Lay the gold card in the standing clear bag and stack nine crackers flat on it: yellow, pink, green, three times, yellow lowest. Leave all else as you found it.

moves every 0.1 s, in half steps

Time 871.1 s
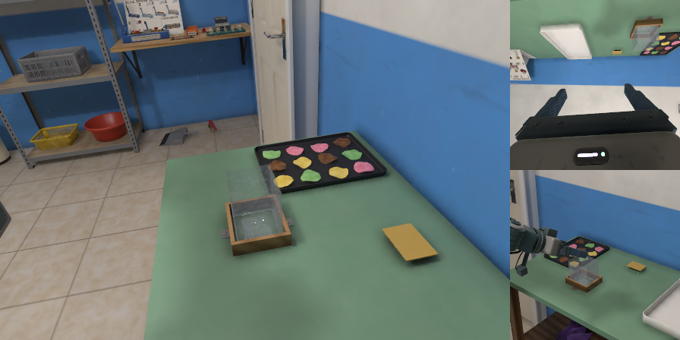C531 R421520303586550502491510599110e322463371

hold
B504500499
B513500498
B526500496
B539500494
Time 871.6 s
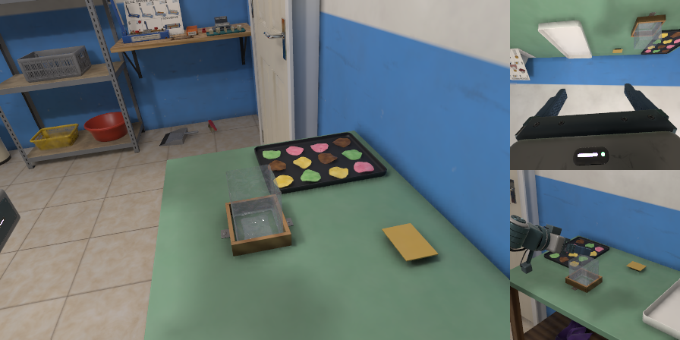C531 R427520304587550502492510599110e327463372

B551500491
B559499490
B565499489
B567499490
B566499491
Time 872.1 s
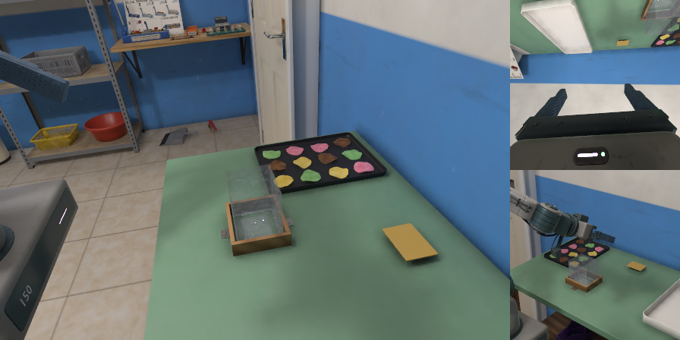C531 R457520308586550499496510599110e358463379

B562499491
B556500492
B547500494
B536500494
B522500495
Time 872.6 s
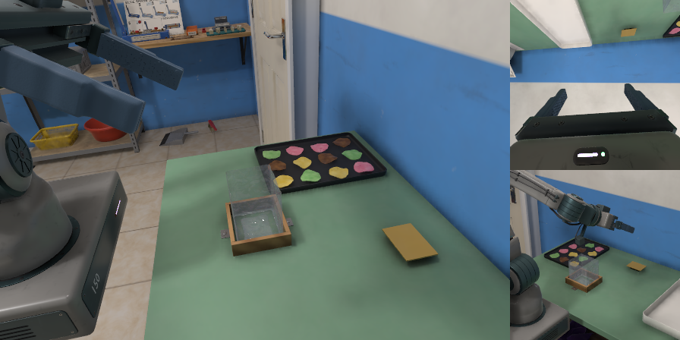C531 R481520310586550496498510599110e385463384

hold
hold
hold
hold
hold
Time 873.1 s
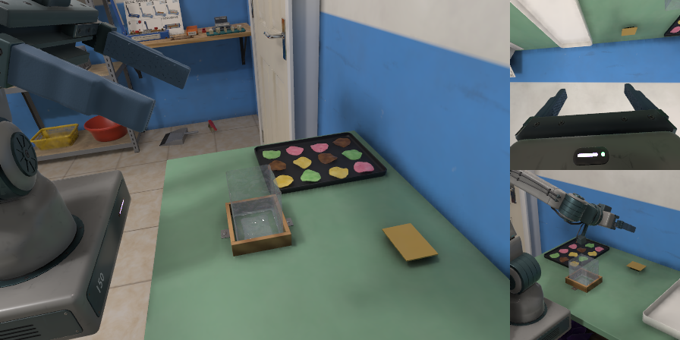C531 R481520310586550496498510599110e388463384

hold
hold
hold
R518518516498488510466
R535540535496476522500
R553560551493464532500
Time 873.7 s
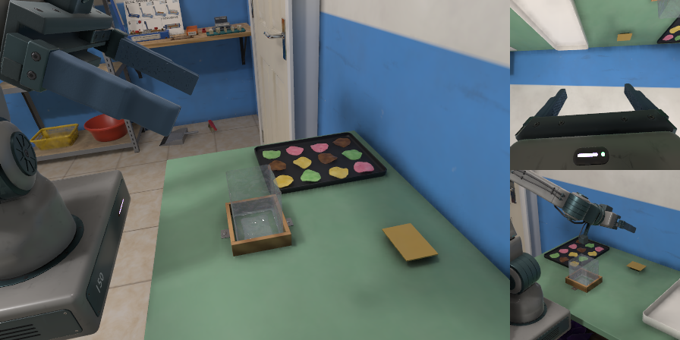C531 R484523313583556502490511599110e389461380

R561570561489458538500
R565574565487456542500
R565576565483454542500
R561574561481456538500
R557568557481458536500
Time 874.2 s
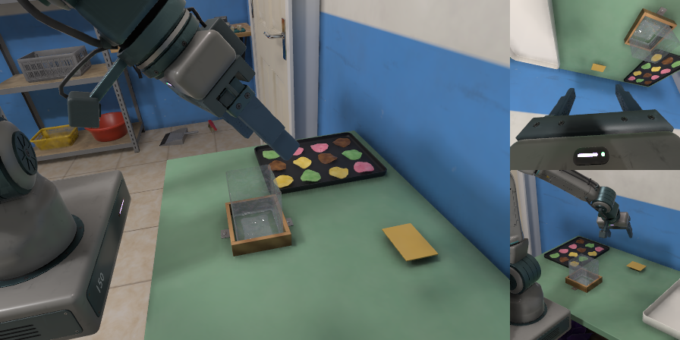C531 R500542330553582521449512585076e400455356

R555562553479460532500
R557560551478460530500e586518367
R559562551474460528500
R563568553470458528500
R565570551466458527500
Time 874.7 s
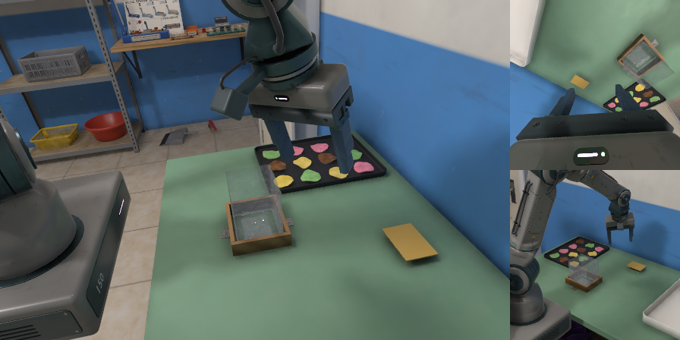C531 R515559344522596515419509558076e425460326

R567570551462458525500
R569568551462458521500
R569566551460458519500
R569566547460458515500
R571566547458458513500e609586570
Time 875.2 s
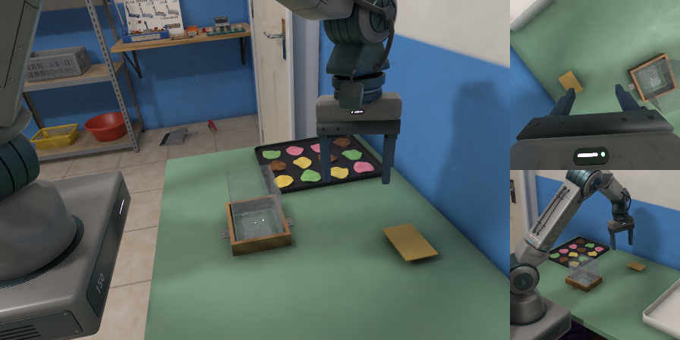C531 R533577357502599486402505521076e460479333

R573566547458458509500e597592580
R575566545456458507500e583594589
R569560541460462503500e565590589
R561552533466468499500e547578577
R544542517476478498500
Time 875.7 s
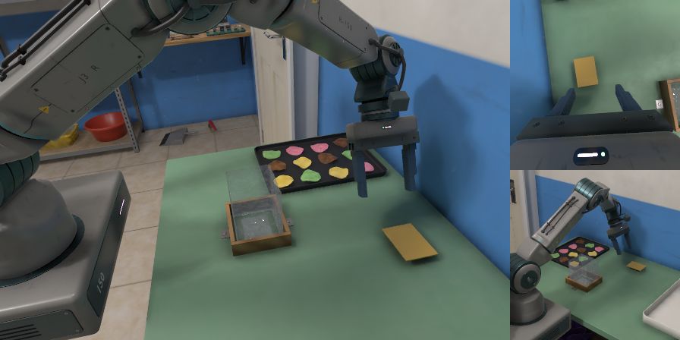C531 R551593368506588454401500487076e480502354

R522530498
R506518488
hold
hold
hold
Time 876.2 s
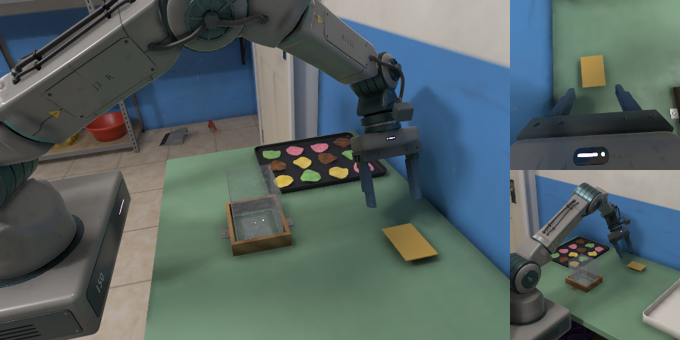C531 R554598368509586449402500482076e482506357

hold
R504520490500498500500
R508542482
R508552474500498500500
R508546474500498500500
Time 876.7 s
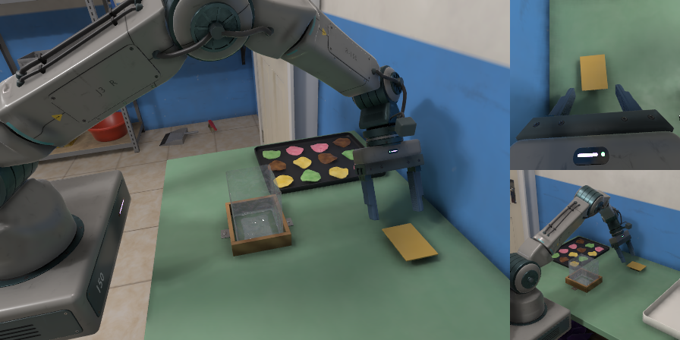C531 R555605365510586450402500481076e483509356

R504538478
R504530484
R502516490
hold
R500500500
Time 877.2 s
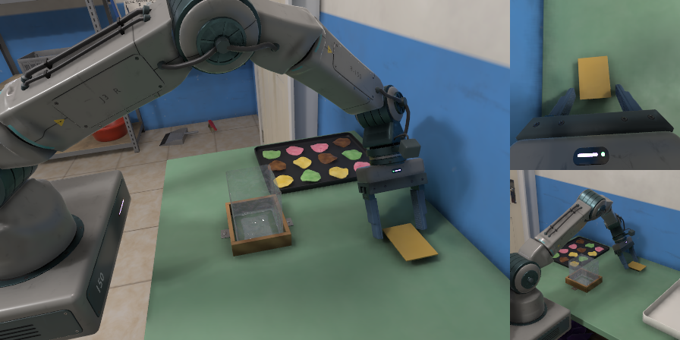C531 R556611361510586450402500481076e485512355

hold
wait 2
R500500500500500500496
hold
hold
R500500500500500500496
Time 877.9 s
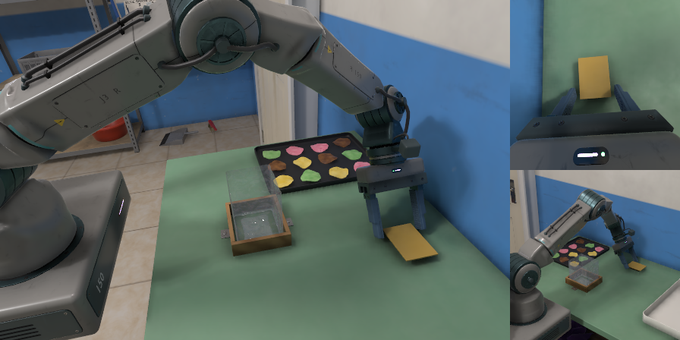C531 R556611361510586450402500481068e485512355

hold
R500500500500500500496
hold
R500500500500500500496
hold
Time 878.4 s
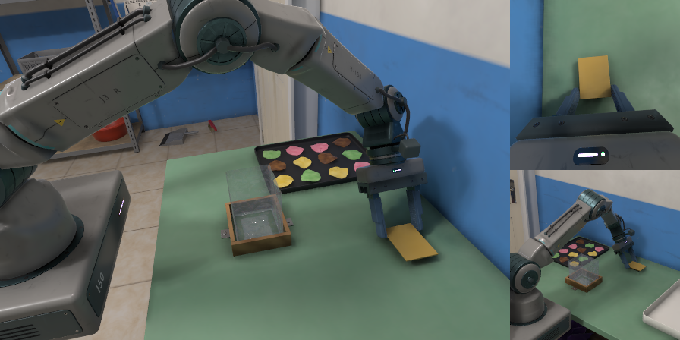C531 R556611361510586450402500481060e485513355

R500500500500500500496
hold
R500500500500500500496
hold
hold
R498488500500496500500
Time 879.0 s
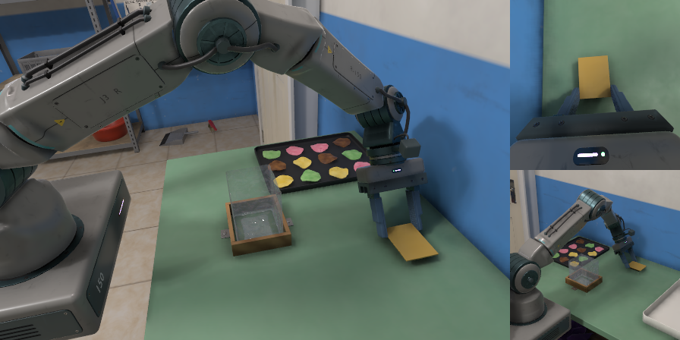C531 R556611361510586450402500481058e485513355

R498466500504490502500e488472480
R490442504508474502500e475442464
R476428506516454506500
R452426511520440508500
R430430515520436512500
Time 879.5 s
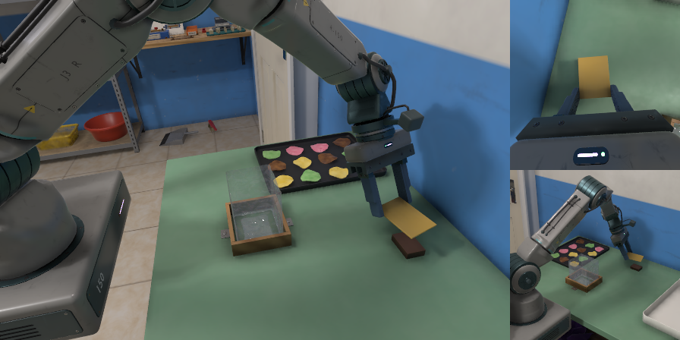C531 R549595363522591465415500448058e476496345

R414438519518434514500
R404446520516436516500e423424431
R396454518514440518500
R392460516512442520500
R390464518510444520500e431454451
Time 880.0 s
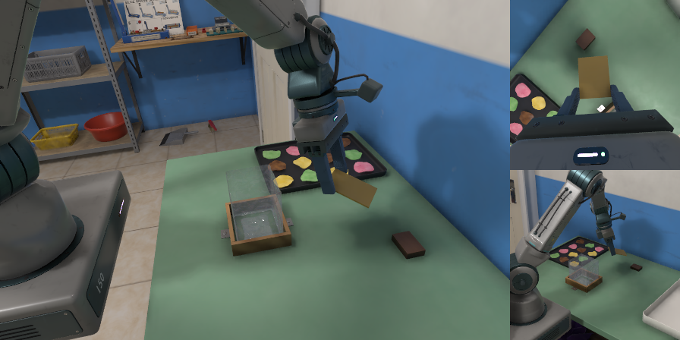C531 R524582368521597489455500411058e456476330

R386468516508446520500e435462455
R386472514506448520500e437468461
R384474516506450520500e439474467
R386474516504452520500e442478471
R392474512502454520500e448482475
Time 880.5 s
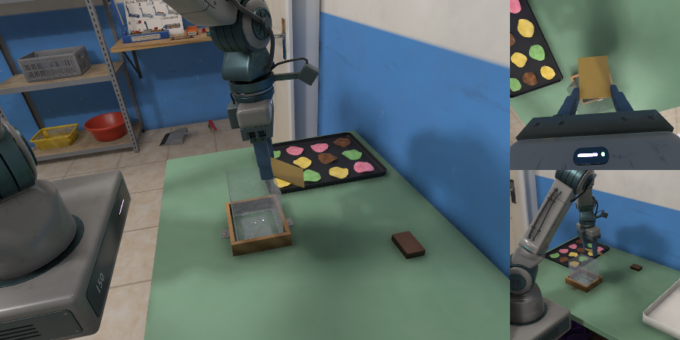C531 R494575372508600500498500400058e439468321

R410478511500460518500e460488481
R434484507500470512500e474494486
R462490503500482508500
R484496502
hold
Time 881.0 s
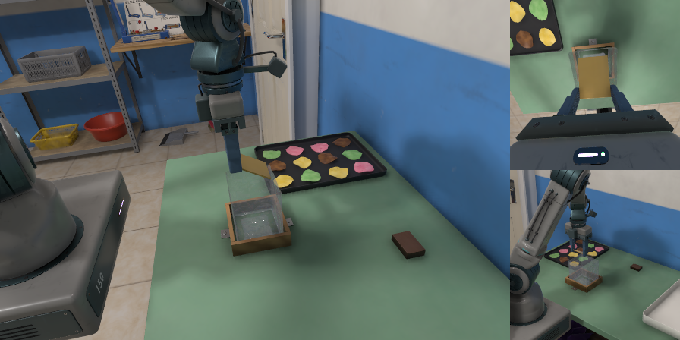C531 R482572373500600500517500401058e433465317

hold
hold
R502522500500498500500
R502546500
R502562500500498500500
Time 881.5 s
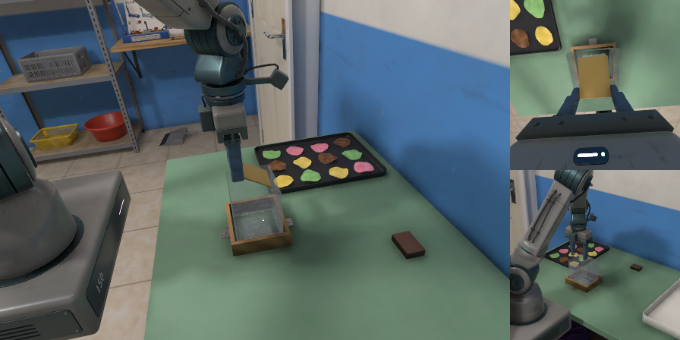C531 R483578373500600500518500402058e436467318

R502564500
R500566500
R500568500e550528507
R500566500e550530507
R502562500e548528511
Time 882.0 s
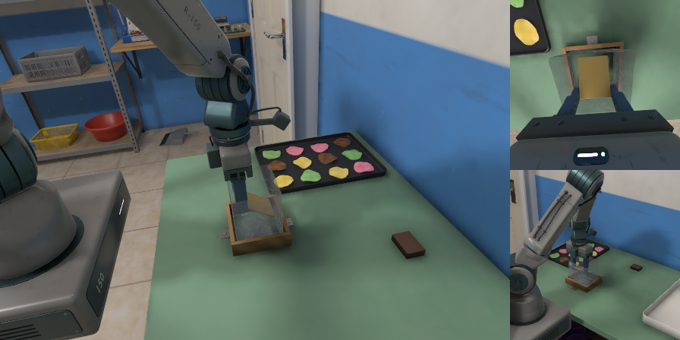C531 R483595373500600500518500402058e449473320

R504550500e538524513
R506540500e532522511
R506530500e524518508
R506522502e520514506
R504512502
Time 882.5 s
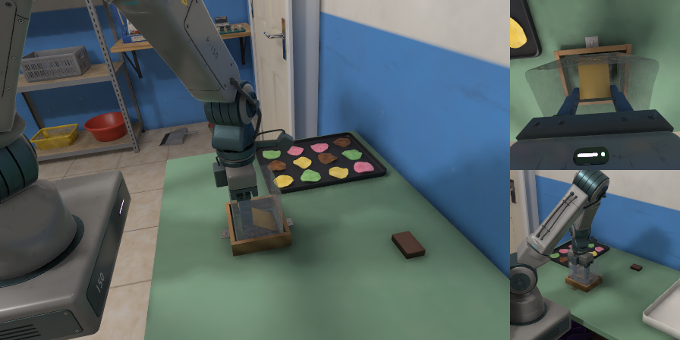C531 R484604373500600500518500402058e457478322

hold
hold
hold
R500500498500500500510
R500500498500500500506
hold
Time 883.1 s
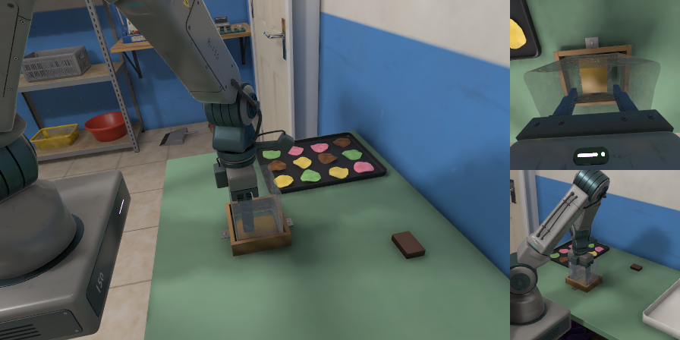C531 R484604373500600500518500402063e457479322

hold
R500486502
R500462502
R500432500
R500410500e436462481
